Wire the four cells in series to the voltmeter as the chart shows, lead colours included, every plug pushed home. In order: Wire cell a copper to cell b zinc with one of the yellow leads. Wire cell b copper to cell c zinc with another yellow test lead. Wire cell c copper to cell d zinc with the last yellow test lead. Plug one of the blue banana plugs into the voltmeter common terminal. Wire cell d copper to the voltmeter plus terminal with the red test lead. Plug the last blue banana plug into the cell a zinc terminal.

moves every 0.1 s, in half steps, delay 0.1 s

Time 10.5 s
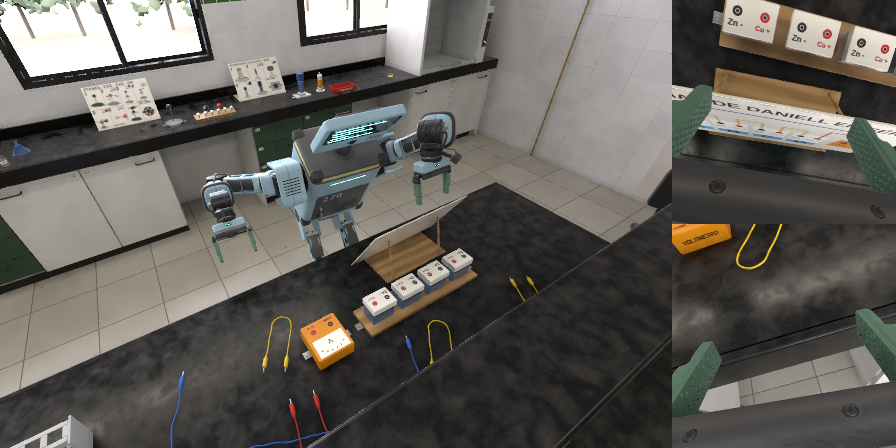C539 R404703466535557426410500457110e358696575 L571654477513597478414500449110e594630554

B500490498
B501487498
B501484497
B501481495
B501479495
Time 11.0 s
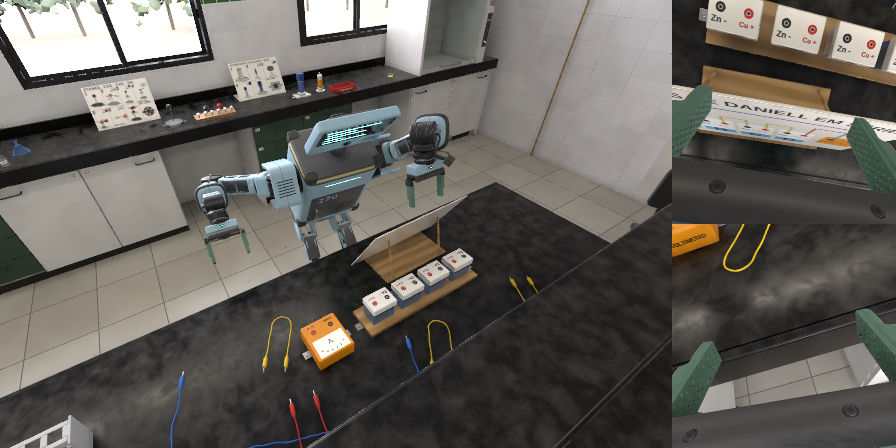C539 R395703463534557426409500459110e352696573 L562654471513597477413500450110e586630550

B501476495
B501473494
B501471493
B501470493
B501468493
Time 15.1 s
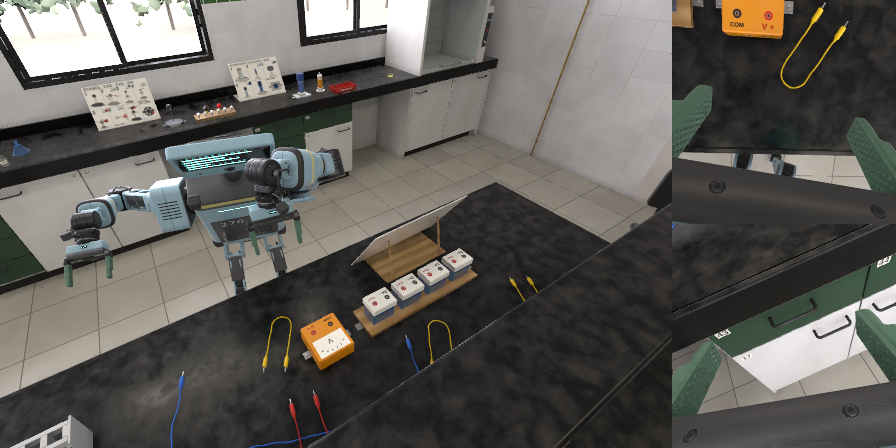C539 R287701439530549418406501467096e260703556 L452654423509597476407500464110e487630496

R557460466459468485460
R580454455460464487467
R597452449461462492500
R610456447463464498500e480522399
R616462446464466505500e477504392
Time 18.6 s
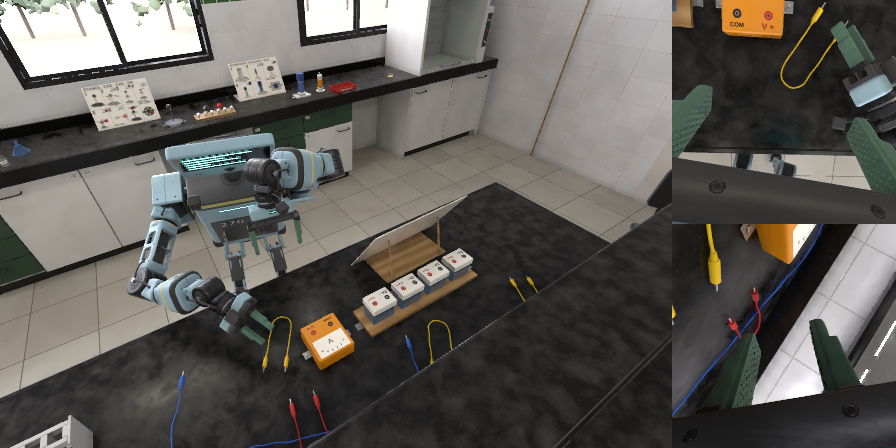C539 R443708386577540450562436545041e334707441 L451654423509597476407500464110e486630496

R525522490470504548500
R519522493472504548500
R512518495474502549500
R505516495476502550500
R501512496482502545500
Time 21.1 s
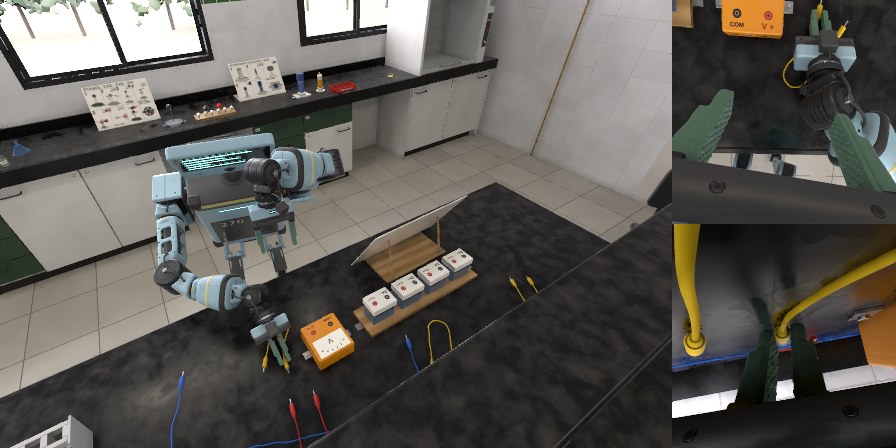C539 R451731380542559431586500552010e355701442 L451654423509597476407500464057e486630496

L500500500500500500470
hold
hold
R500498500 L501502498501506498500
R500488500 L499504496501526490500
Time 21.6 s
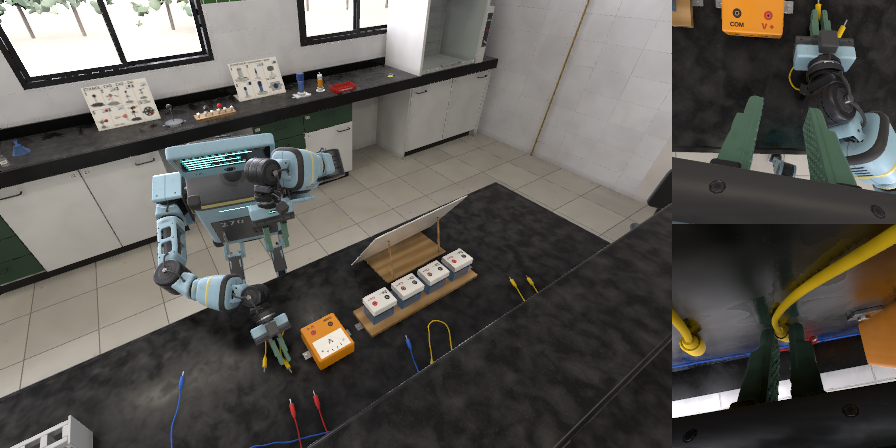C539 R450731380542559431586500552010e355701442 L452654422509597476405501468034e486630496

R500478500 L496506493500542484500
R500470500 L492510490499550481500
R498470499499502498500 L492514485499550481500
R492474498495502495500 L491518481499550479500e492504492
R485476494492504492500 L487522478499550479500e490504491
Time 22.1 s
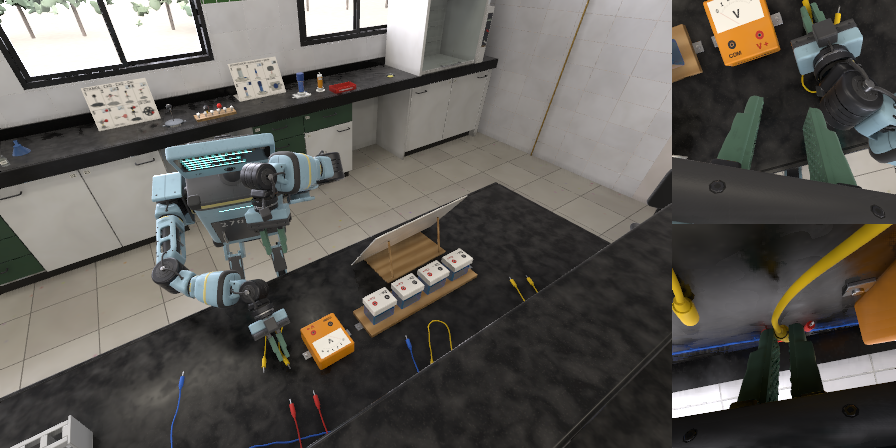C539 R450725380542557429586499551010e353699441 L450658419514595471402517509034e486632494

R479476494492504490500 L484524475499550479500
R475478493492502492500 L484528473500550477500
R471480494493502494500 L484530473500550477500
R469480494495502495500 L484532473500548477500
R468480496497502495500 L485532471500548477500
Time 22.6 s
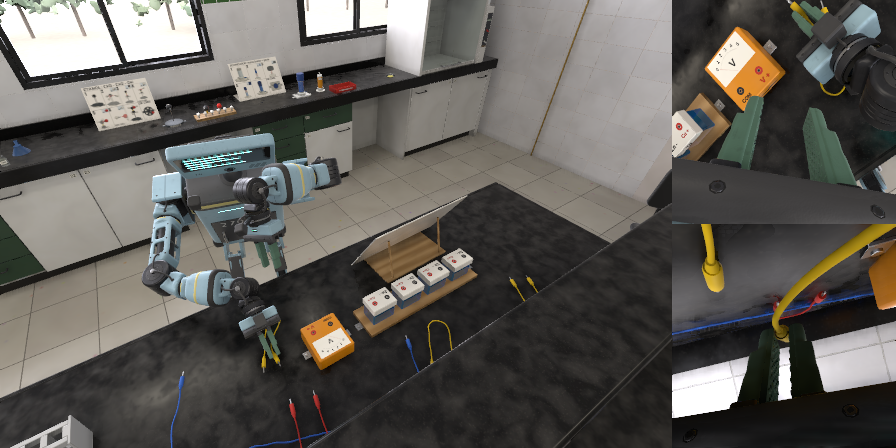C539 R442718378544549425587496549010e345700439 L445666411518591463425537555034e483636490

R468482496497502495500 L485534471500548477500e491512487
R466484495497502497500 L483536471500548477500e493512488
R464484496497500497500 L485536471500548477500e495516488
R464486496 L486538469500548477500e493518486
R464490496499500498500 L487538470499548475500
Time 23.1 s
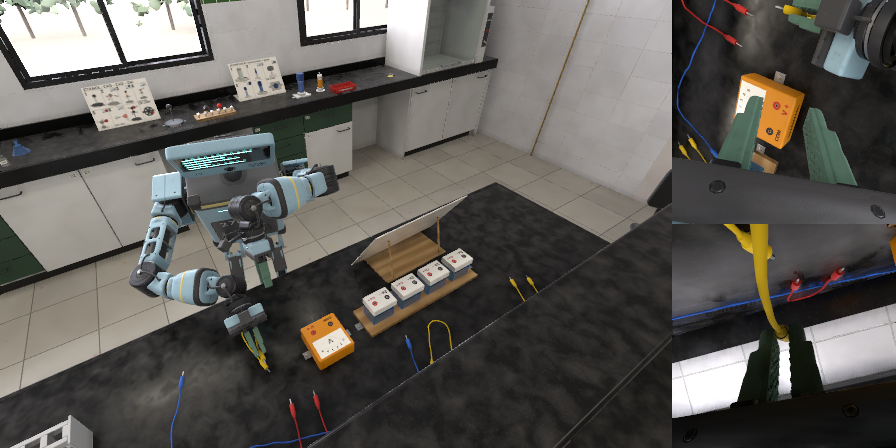C539 R433714377545546423588495548010e335700438 L442675404519588456461547579034e481641486

R463486498 L487536472499548475500
R463490500498502499500 L488538474499548475500
R463490500 L488536474499548475500
R463494500 L490536475499546475500
R463496500 L490536475499546473500e500516494
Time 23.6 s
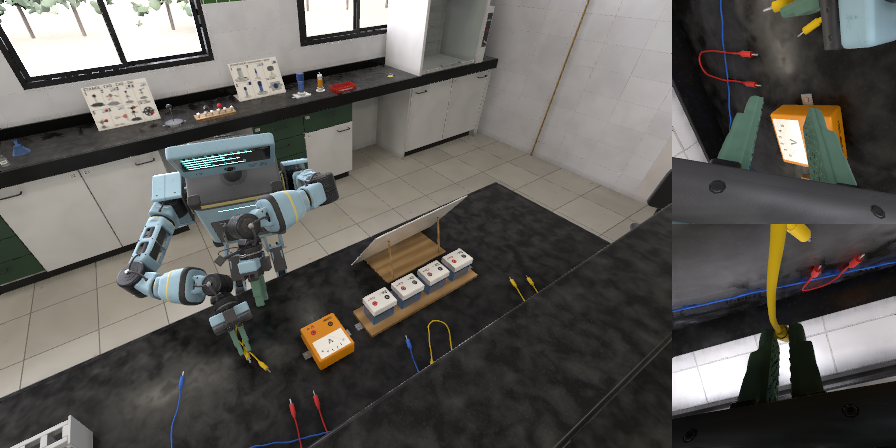C539 R423711377545544422588495547010e325699439 L439685397517583448512551585034e481646483

R463496500 L490536477497546472500e500512494
R463498500 L491534479497546472500e503514495
R464500503501498502500 L493532479497546472500e505516495
R464504503 L495534480497546472500e505516495
R466502503501498502500 L495530482495546472500
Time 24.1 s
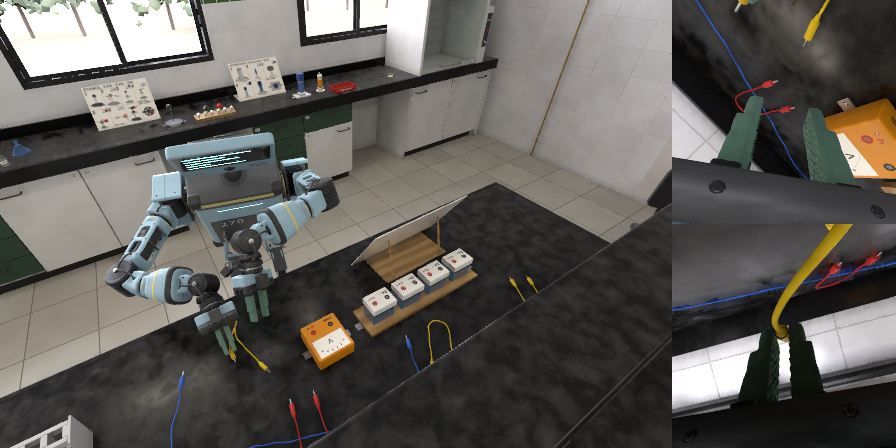C539 R412711377545545423588495548010e316699440 L436695390513578438563542566034e481650481

R468504504503500503500 L496528484496544470500
R470506504503500503500 L495526486496544470500
R470506504503498503500 L495526488496544470500
R472508505505498505500 L496524491496544470500
R474510505505498505500 L496522491494544469500e510504503
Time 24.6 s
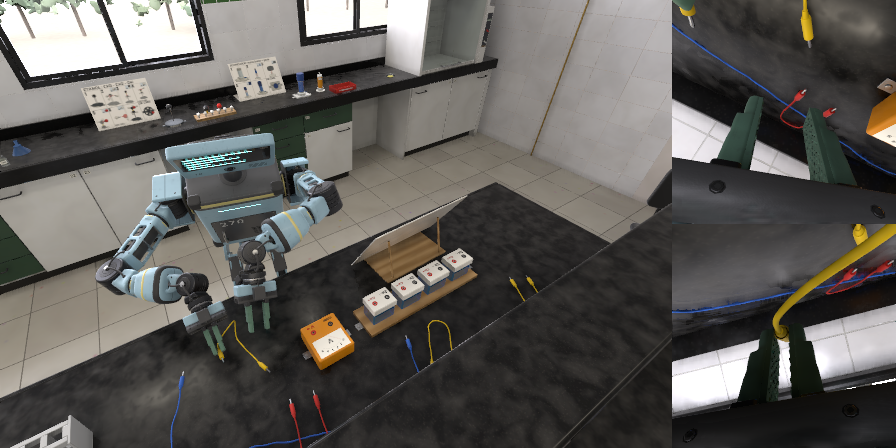C539 R404713378544550425587497549010e308697442 L435702387507572431593521531034e484654481

R478512506504496507500 L498520493494544469500e511500505
R480512505508496508500 L497518495494542469500
R486508505508496508500 L499514498493538471500
R493506502505498505500 L499508498496522484500
hold
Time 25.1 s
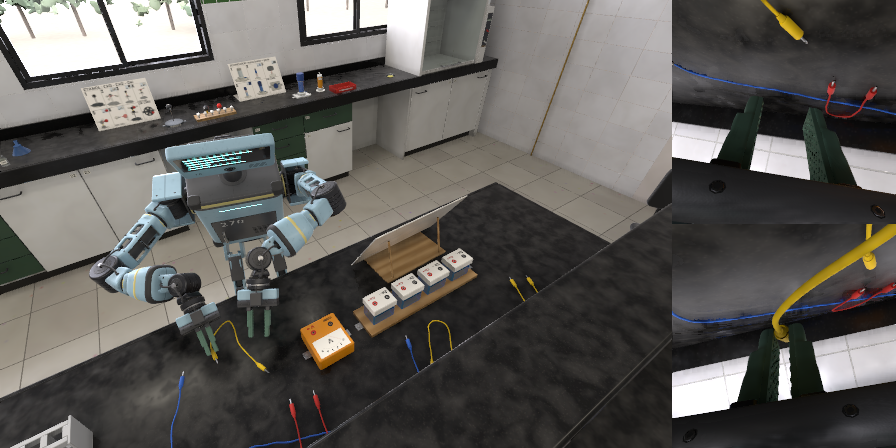C539 R400715379543556429586499551010e305696442 L435706386501568427600500501034e486654482

R500500500 L500500500500500500500
hold
L503506497496496501509
L513528489484488504500
L512554478478482504500
L492576469484476500500
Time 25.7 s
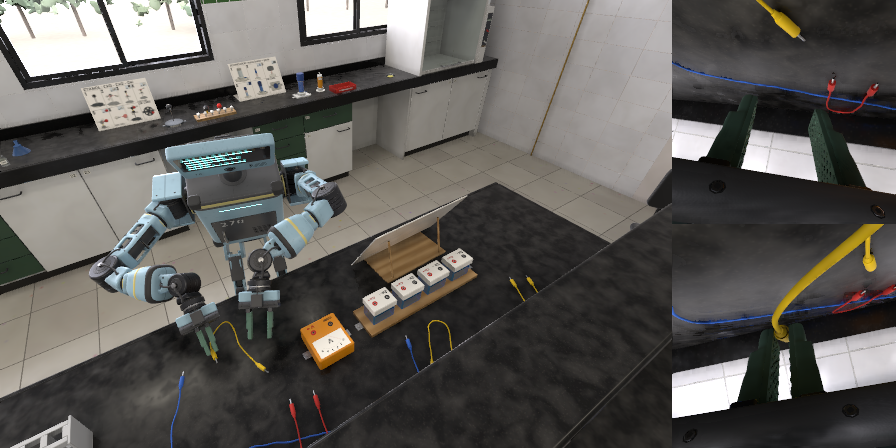C539 R400715380543556429586499551010e305696442 L436710384504563422600502507043e486659480

L472588466493476496500
L475588468499484496500e434554470
L492574475
L501540488
hold
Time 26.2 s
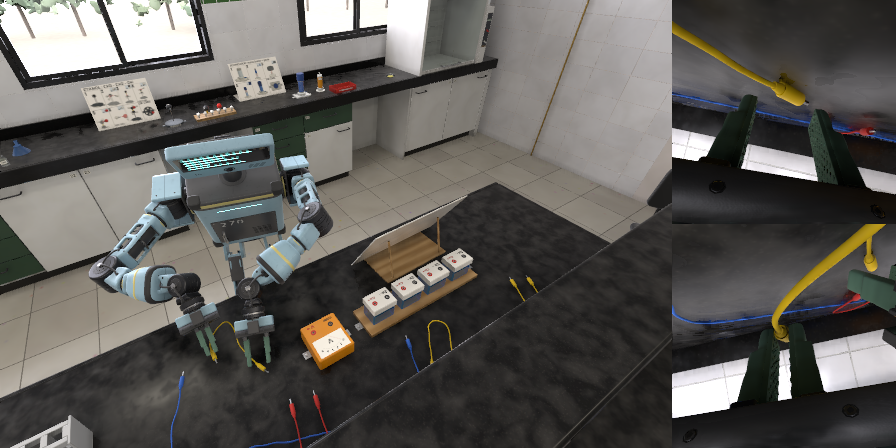C539 R400715379543556429586499551010e305696442 L433731377517559421598500521043e473672473

hold
L501500498
L501500498500500500460
L500500500500500500460
L499500502500500500462
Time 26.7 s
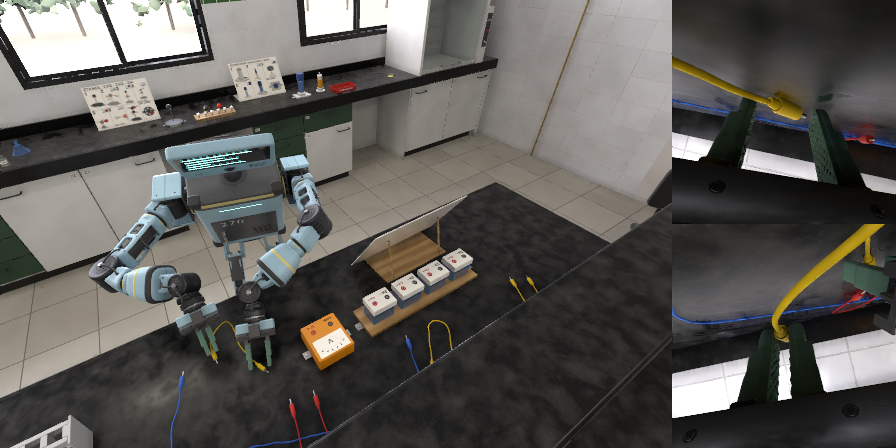C539 R401715379543556429586499551010e305696442 L433731376516559421598500520024e473672473

hold
hold
hold
R496488499498502499500 L500488500
R483450495495510497500 L500456500
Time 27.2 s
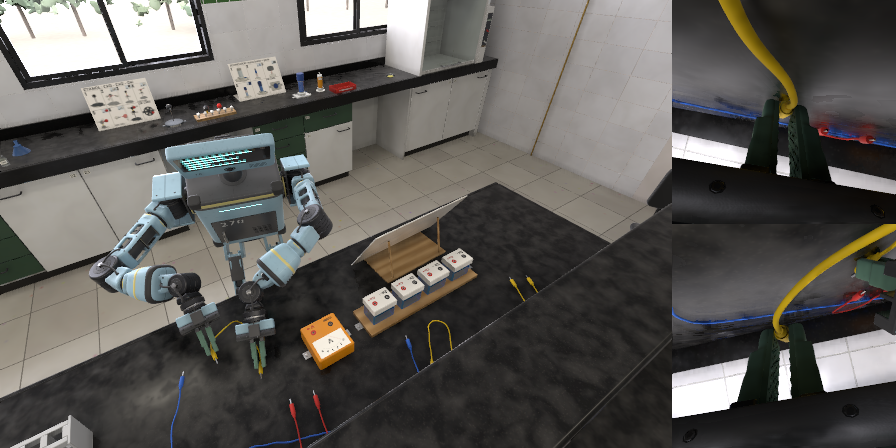C539 R400714379543556429586500551010e305695442 L433730377516559421598500520010e474671473

R471414492491516495500 L499420504497502497500
R466400497493514496500 L495400509494502492500
R468400502495510497500 L492390512492504492500
R472400505497506497500 L491386516494504492500e505430520
R477398510498504499500 L493384519495502495500e502428523
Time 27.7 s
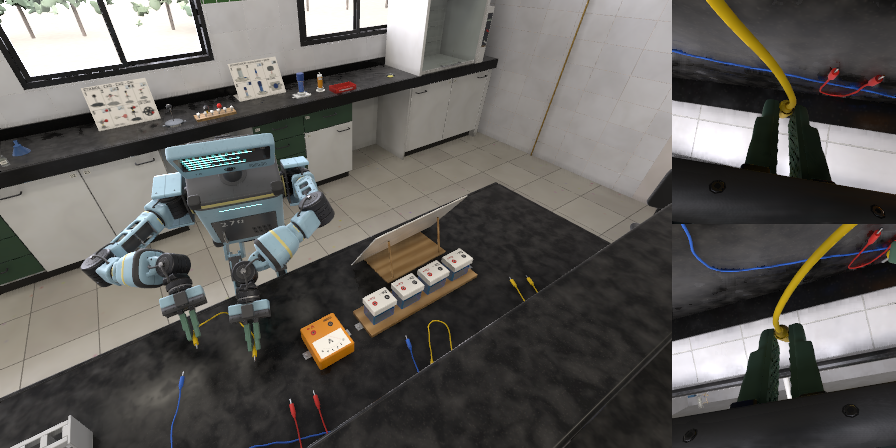C539 R392686379536549421591499541010e302685442 L431701379518553417598495518010e476656477

R481398516498502499500 L492384521
R488400522 L492384523499500498500
R493402525 L493384525
R500404531 L493386525
R507406537502498501500e516440500 L495388528e494446529
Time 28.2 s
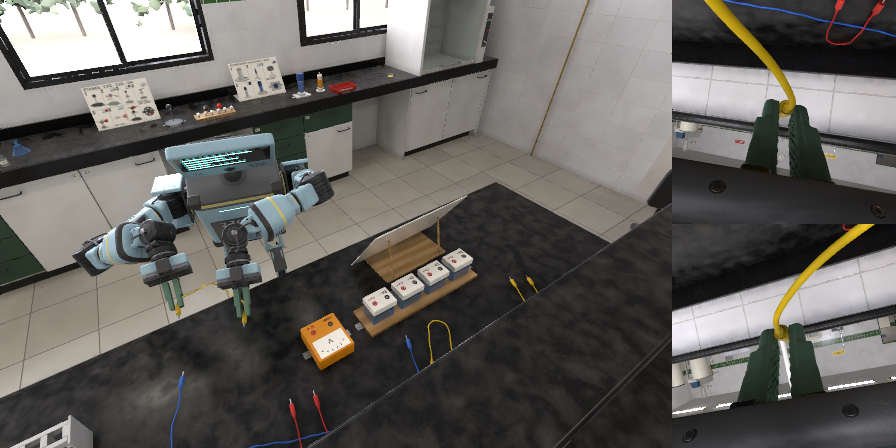C539 R389662385536549421591499541010e303672442 L429673385518552417598494518010e476641484

R510412540503496503500 L492390529501500502500e492448529
R515422543503494503500 L492396531503500503500e492460523
R522434543505490503500 L494406531505498505500e494478513
R524448540507486504500 L496422532508496508500e492486508
R522462535509486505500 L497440528510496511500e490490506
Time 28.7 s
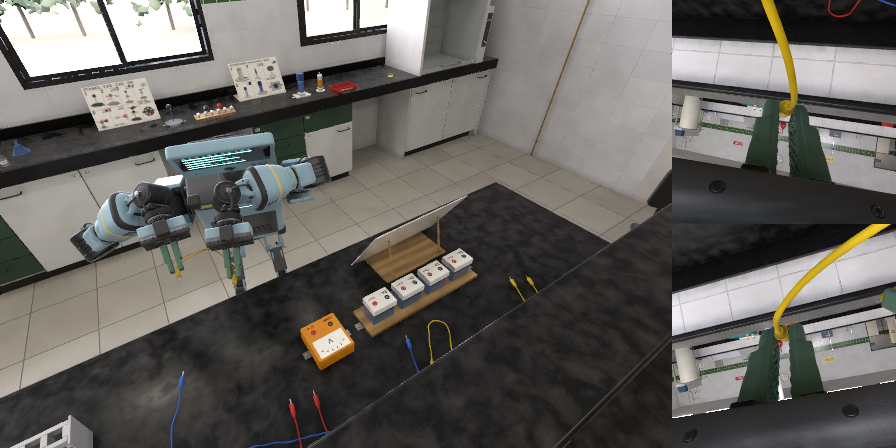C539 R394643396541553426588499548010e309658442 L428646394517556419598498519010e474632489

R513482520505490503500 L498468516e494496500
R505494505
hold
hold
hold
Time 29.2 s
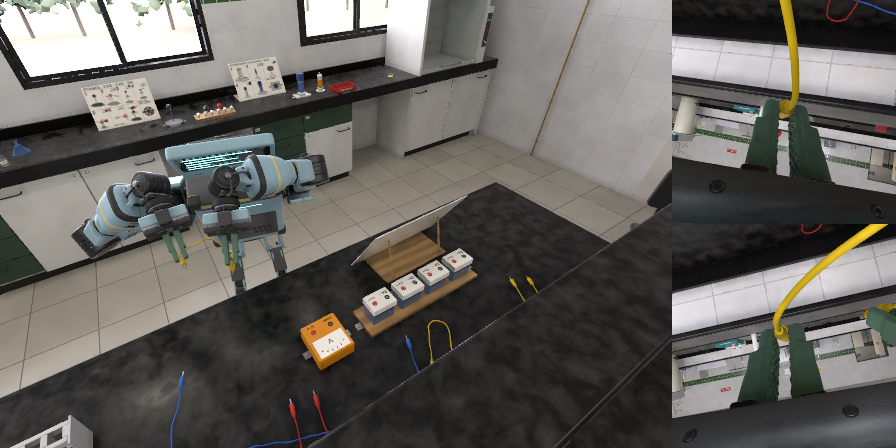C539 R395640399543556429586500552010e311656442 L427642396516559421598500520010e474631489

hold
B500501500
B500503500
B500506499
B499508499
B499511498
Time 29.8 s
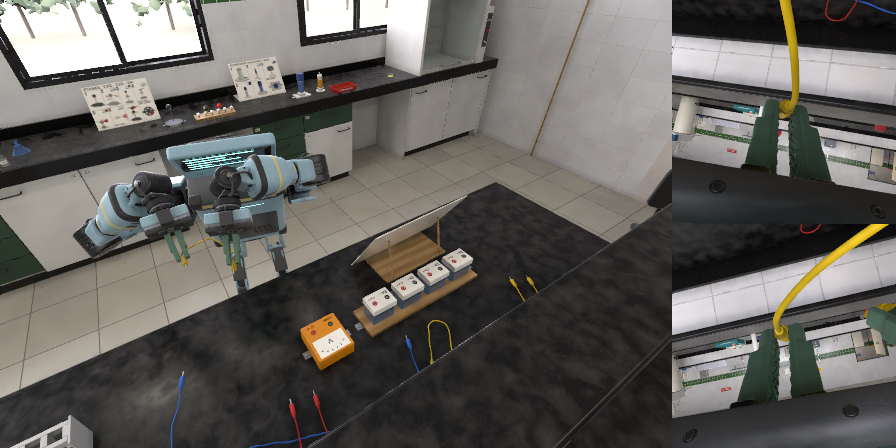C539 R398640399543556429586500551010e313656443 L430642396516559421598500520010e476631490

B499513498
B499516497
B498518497
B498521497
B498523497
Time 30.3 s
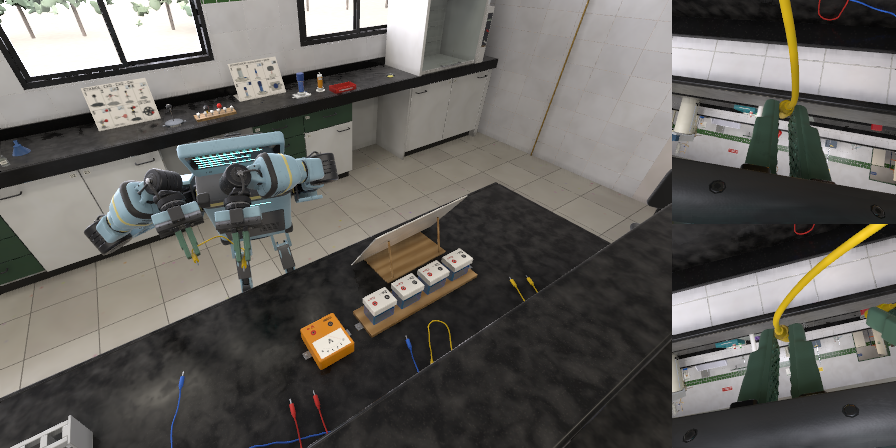C539 R404640402542556429586500551010e320656447 L436642399515559420598500519010e484631492

B498525497
B498527496
B498529496
B497531495
B497533495
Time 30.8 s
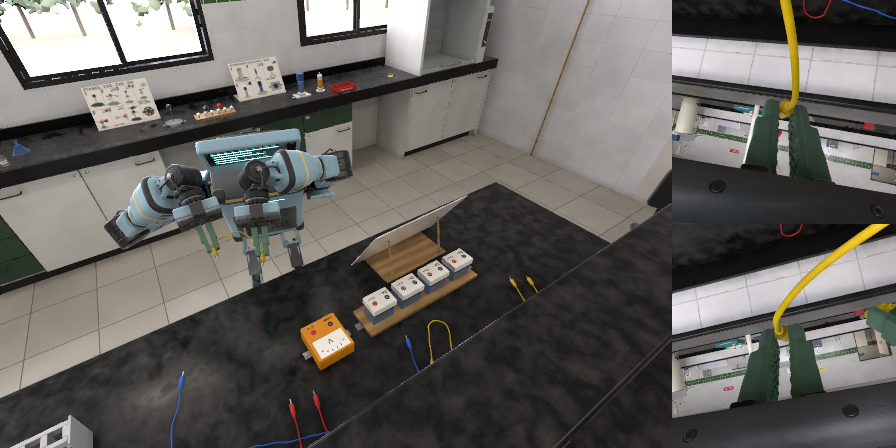C539 R417640408541556428587500549010e333656453 L449642404514559420599500517010e497631496

B497534495
B498535495
B497536495
B497538495
B497539494
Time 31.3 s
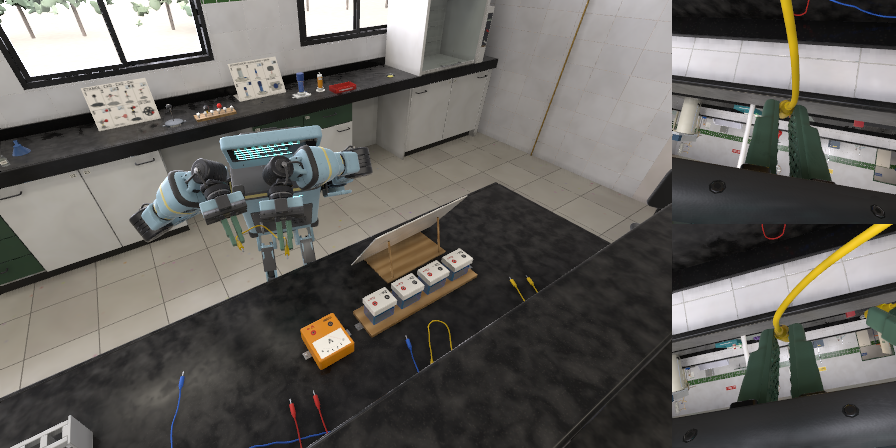C539 R433640414540556427588500547010e349656461 L465642409512559420599500515010e514631501

B497539494
B497539494
B497540494
B497541494
B497540494
